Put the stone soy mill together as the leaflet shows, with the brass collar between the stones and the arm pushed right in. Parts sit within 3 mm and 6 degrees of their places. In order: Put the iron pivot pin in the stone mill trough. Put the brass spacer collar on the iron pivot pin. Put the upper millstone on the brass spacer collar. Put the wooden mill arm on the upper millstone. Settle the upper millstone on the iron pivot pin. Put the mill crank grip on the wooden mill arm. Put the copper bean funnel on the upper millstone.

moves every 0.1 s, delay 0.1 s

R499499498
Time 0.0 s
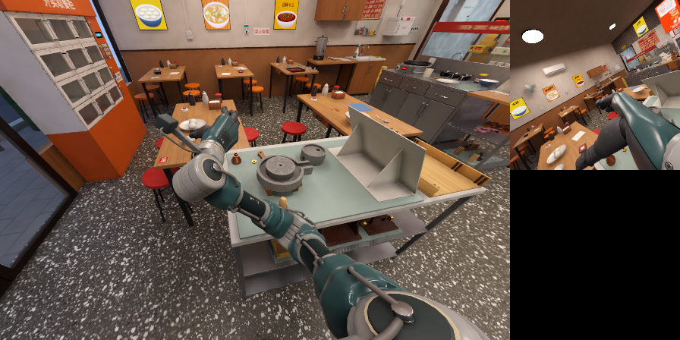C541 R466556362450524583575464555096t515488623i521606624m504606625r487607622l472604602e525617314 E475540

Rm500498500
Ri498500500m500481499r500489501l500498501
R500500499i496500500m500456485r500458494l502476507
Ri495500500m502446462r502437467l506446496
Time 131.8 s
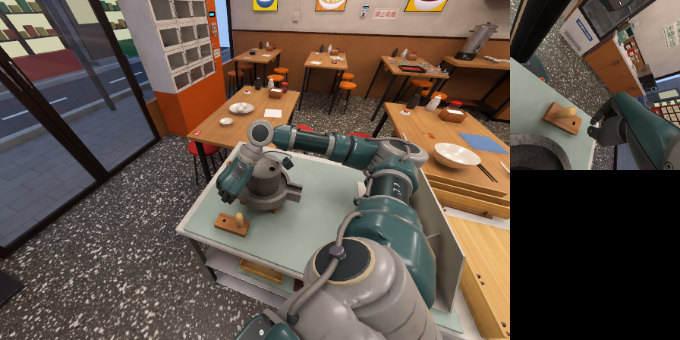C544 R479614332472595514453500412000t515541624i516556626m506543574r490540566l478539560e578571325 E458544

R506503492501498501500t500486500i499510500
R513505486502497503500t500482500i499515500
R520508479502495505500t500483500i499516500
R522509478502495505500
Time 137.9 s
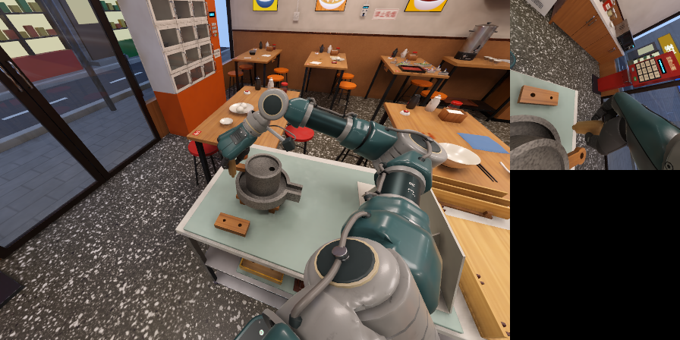C544 R477592355481592534413500450012t515527624i515564625m507545563r490543556l478542551e577569326 E458544

R488497543500527499500t501514496i503486495
R492505530501519500500t501516495i503484494e486507508
R496509517501511500500t501518495i503482494e495500503
R499509505501505500500e502499499
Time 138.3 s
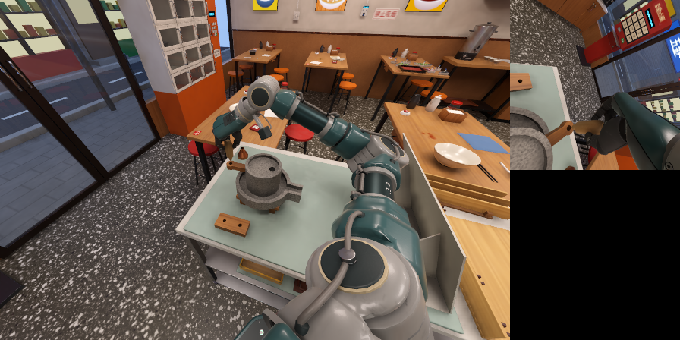C544 R474592371493593537402500481011t515528624i516563625m507545563r490543556l478542551e571573330 E458544

R500506500501502500500t501515496i502485496
Rt500509498i500490498m500500499
Rt500507499i500492498
hold
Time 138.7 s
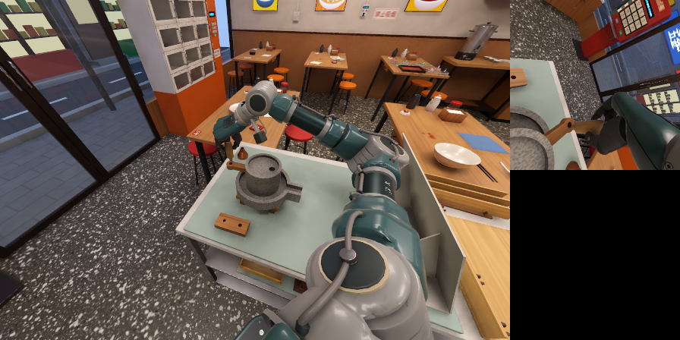C544 R474594372495592538401501484012t515528624i515564626m507545563r490543556l478542551e571573330 E458544

hold
Rt501508498
hold
hold
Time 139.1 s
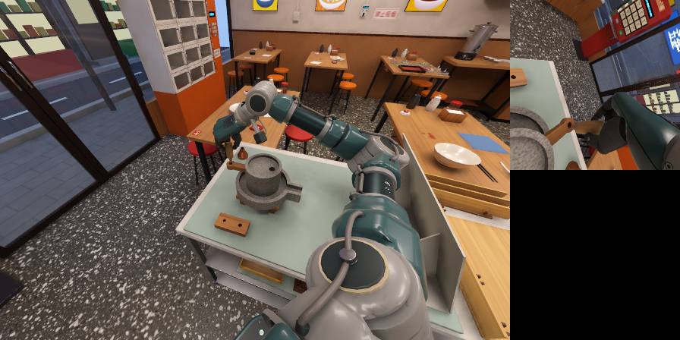C544 R474594372495592538401501484012t515527625i515564626m507545562r490543556l478542551e571573330 E458544

R499503496500500499500
R498507493499500499500
R498509494
R500509497
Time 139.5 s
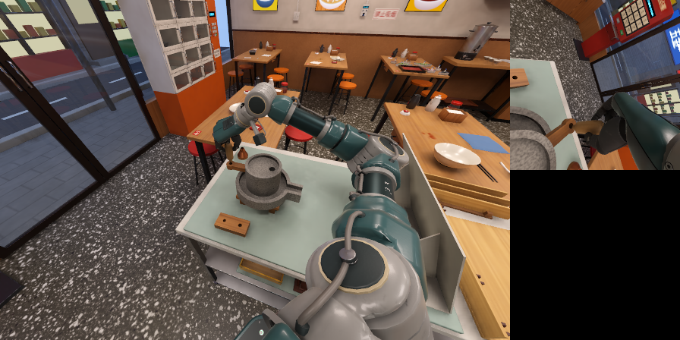C544 R473596371495593537401501484012t516527624i515564626m507545562r490543556l478542551e571573330 E458544

R501509500
R501508501
R501505501
R501504500
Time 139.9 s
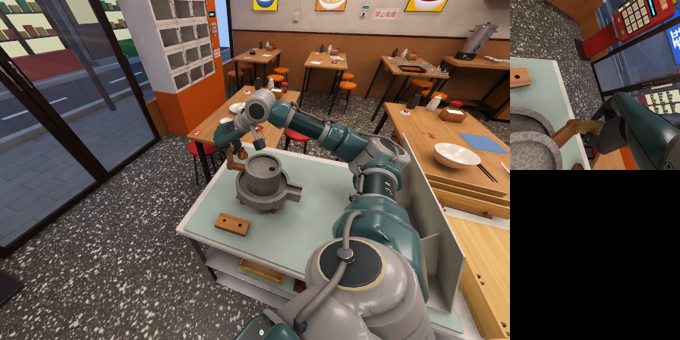C544 R474600371495593537401501484012t516527624i515564626m507545562r490543556l478542551e572573329 E458544

hold
hold
R499499499
hold
